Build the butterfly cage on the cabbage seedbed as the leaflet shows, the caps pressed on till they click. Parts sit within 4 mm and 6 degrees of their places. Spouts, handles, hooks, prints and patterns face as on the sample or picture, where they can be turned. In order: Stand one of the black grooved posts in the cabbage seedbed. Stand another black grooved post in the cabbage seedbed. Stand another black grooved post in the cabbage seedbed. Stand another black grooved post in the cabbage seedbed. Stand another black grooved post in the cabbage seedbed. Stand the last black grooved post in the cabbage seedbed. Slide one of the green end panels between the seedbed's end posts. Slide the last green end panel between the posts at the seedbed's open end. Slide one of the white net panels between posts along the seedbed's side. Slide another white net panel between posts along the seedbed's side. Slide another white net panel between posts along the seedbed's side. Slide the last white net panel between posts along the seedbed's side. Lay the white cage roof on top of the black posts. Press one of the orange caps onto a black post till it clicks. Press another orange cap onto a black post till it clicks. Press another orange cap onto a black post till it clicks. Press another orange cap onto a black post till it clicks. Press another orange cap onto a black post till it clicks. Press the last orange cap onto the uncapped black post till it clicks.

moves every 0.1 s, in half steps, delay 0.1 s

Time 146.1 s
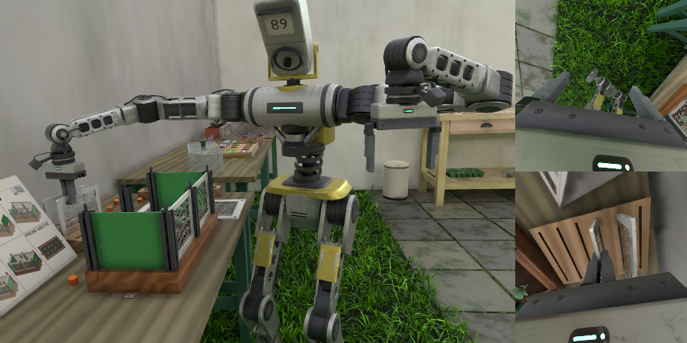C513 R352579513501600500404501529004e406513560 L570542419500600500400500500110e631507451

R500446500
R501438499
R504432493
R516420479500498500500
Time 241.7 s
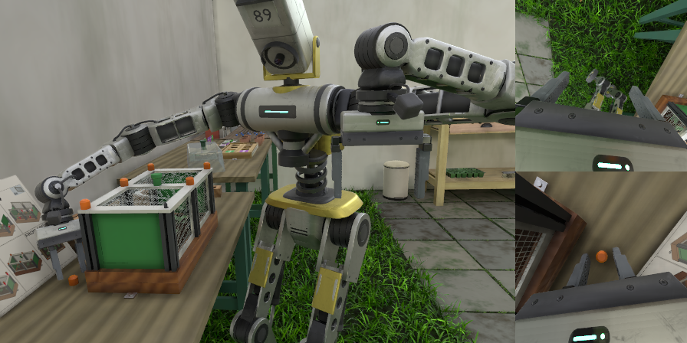C513 R382607446523593471421500438042e409534519 L545542378500600500401500517110e611507399

hold
hold
R500500500
R500500500500500500460
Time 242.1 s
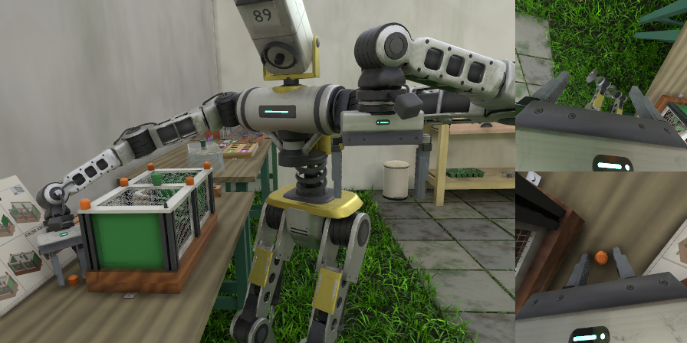C513 R382610446523593471421500438042e409536518 L545542378500600500401500517110e611507399

R500500500500500500460
R500500500500500500462
hold
hold
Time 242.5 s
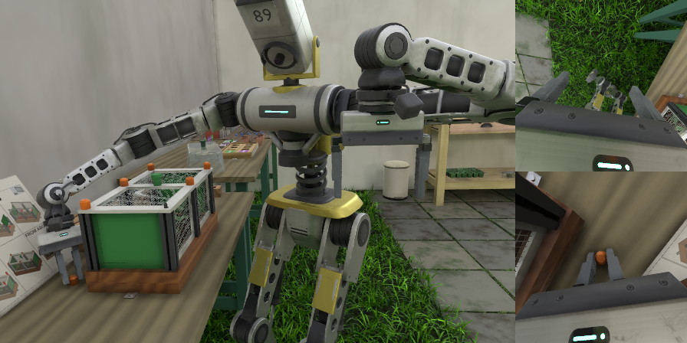C513 R382610446523593471421500438021e409536518 L545542378500600500401500517110e611507399

hold
hold
hold
R500484500
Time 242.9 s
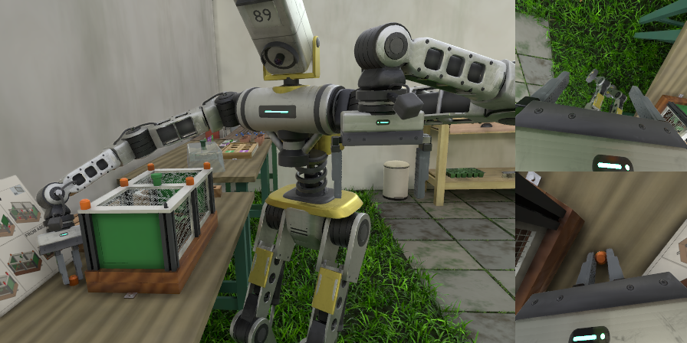C513 R382610446523593471421500438021e409536518 L545542378500600500401500517110e611507399

R500466500
R500440500
R503422500
R504404499
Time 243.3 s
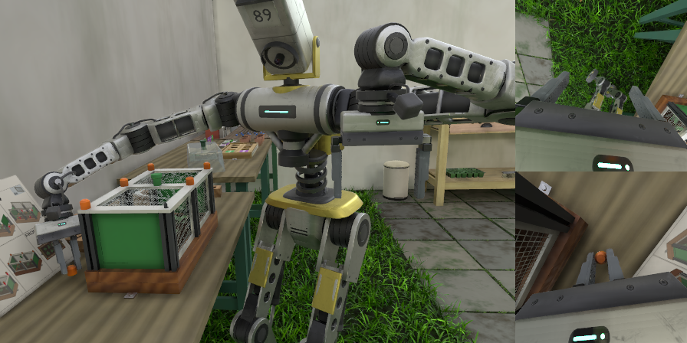C513 R382601446523593471421500438021e408532520 L545542378500600500401500517110e611507399

R507396499
R509394497
R511394498
R517394498
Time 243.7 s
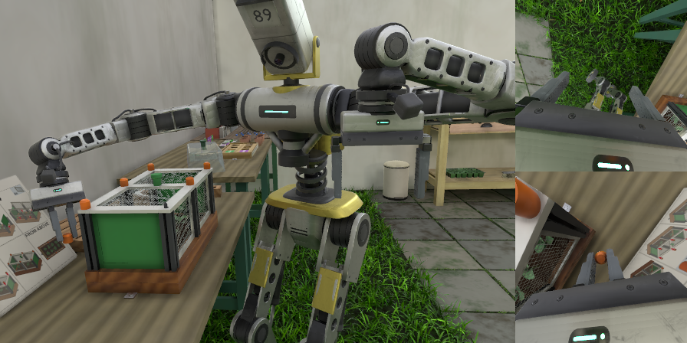C513 R384579446523593471421500438021e406524525 L545542378500600500401500517110e611507399

R521396496
R530398494e497458506
R537400493e500458503
R548406490e501462501
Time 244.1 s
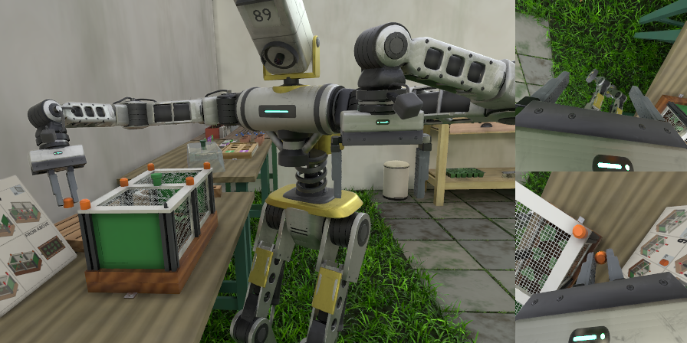C513 R389557445523593471421500438021e405515527 L545542378500600500401500517110e611507399

R560416488
R577432485
R590448481
R600470480
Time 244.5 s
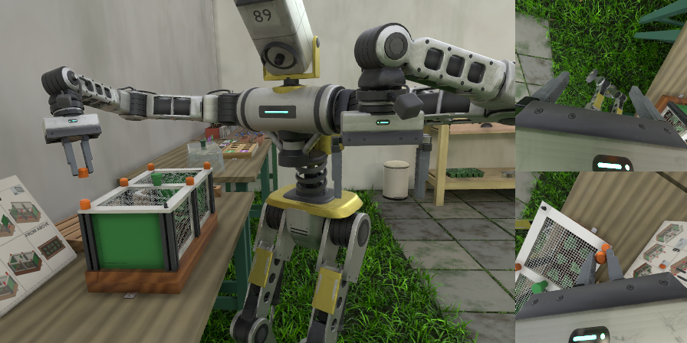C513 R403540442523593471421500438021e406508527 L545542378500600500401500517110e611508399

R602486480
R602506480
R600522480
R597534480
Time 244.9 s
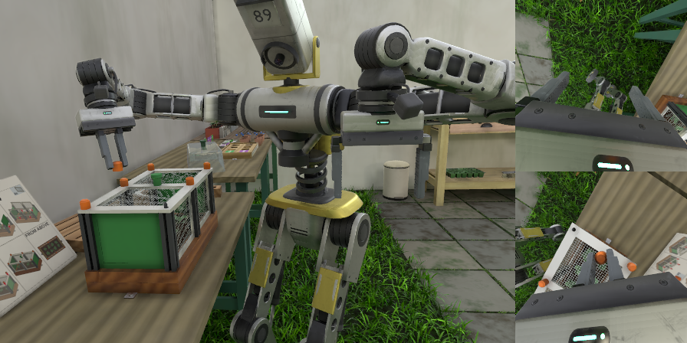C513 R422538439523593471421500438021e406506524 L545542378500600500401500517110e611508399

R590540481e502502473
R581546484
R567548486
R544542491
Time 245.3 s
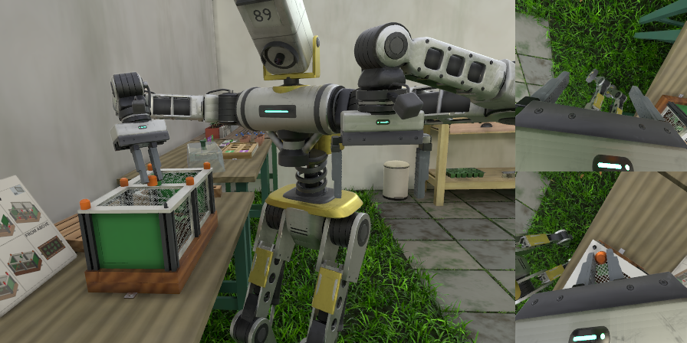C513 R443547435523593471421500438021e406507519 L545542378500600500401500517110e611507399

R521528496
R507516499
R503508500
hold
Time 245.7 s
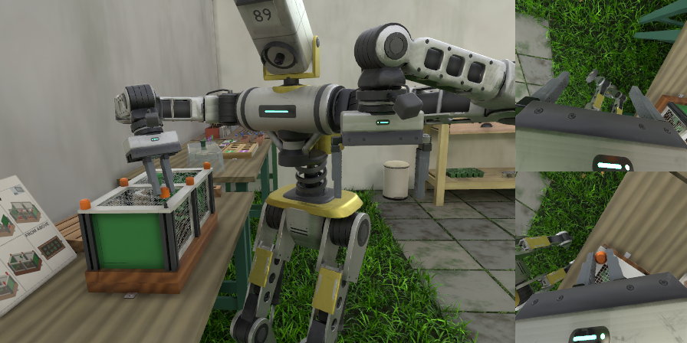C513 R448553434523593471421500438021e407510516 L545542378500600500401500517110e611507399

hold
hold
R497508500
R496514501
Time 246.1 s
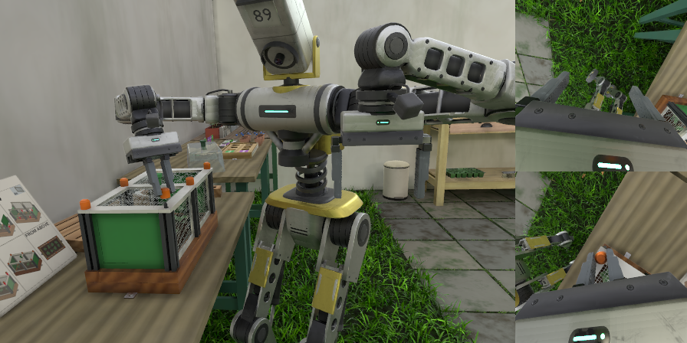C513 R448553434523593471421500438021e407510516 L545542378500600500401500517110e611507399

R496518501
R499516501
R500516500
R500518500
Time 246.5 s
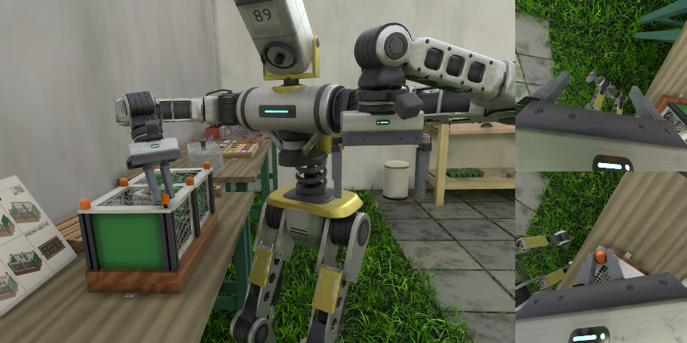C513 R447557434523593471421500438021e406512516 L545542378500600500401500517110e611507399

R500522500
R500524500
R501530501
R500536503
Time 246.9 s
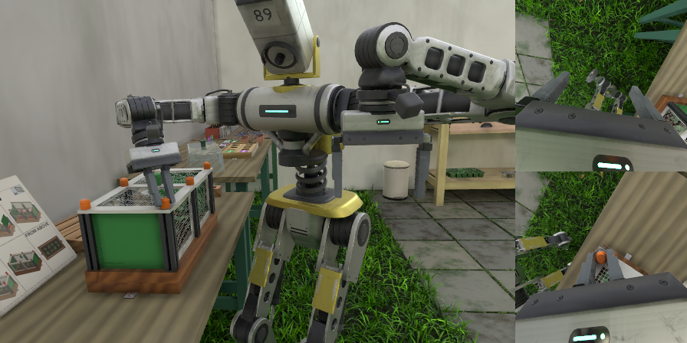C513 R447559434523592469421499438021e406513517 L545542379500600500401500517110e611507399

R500536503
hold
hold
hold
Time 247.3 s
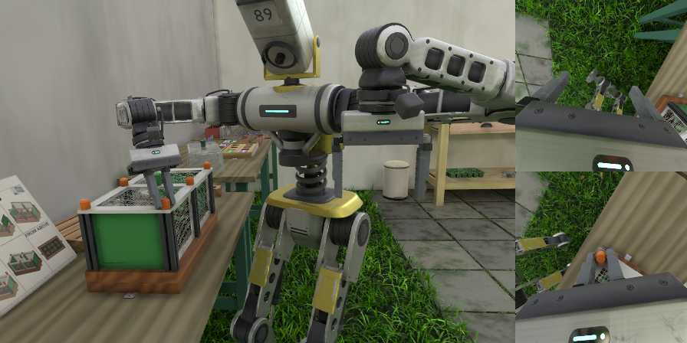C513 R447560434523592468421499438021e406514517 L545542379500600500401500517110e611507399

R500518503
R498506504506500503521
R500502503504500502500
hold
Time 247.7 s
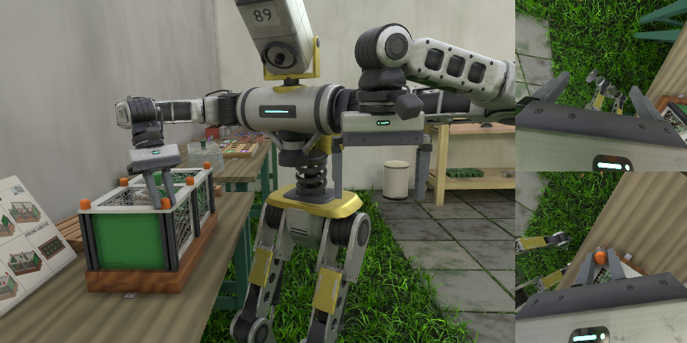C513 R447560434523593470421499438039e406514517 L545542378500600500401500517110e611508399

R503502503
hold
hold
hold
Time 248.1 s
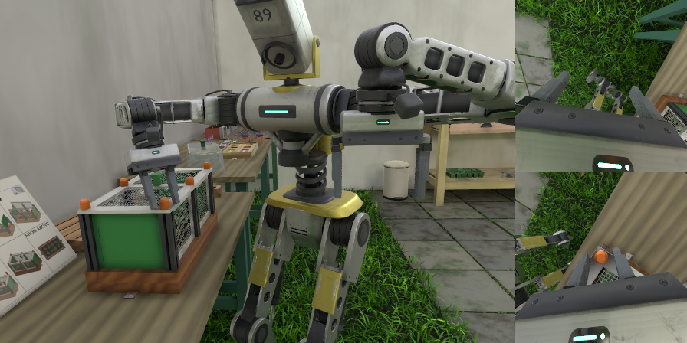C513 R447560434523593470421500438042e406514517 L545542378500600500401500517110e611507399

hold
R500486500
R499470501500500500503
R491448505501500501500
